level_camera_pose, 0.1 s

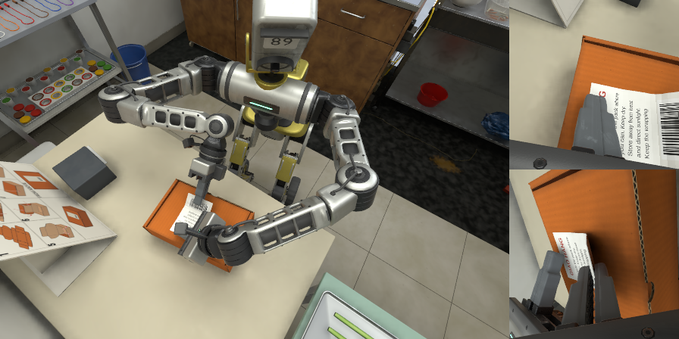R -131 621 270, -29 71 -65, 29 71 65, 4. L -169 632 183, -70 64 31, 41 1 91, 0. Base. Camera 728, 3 86 51, 100 -3 0
R467655317471571435529571565004 L458658296430564531541501591000 B500500500

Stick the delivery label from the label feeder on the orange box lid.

R467655317471571436529570565016 L458660296431565531541500591000
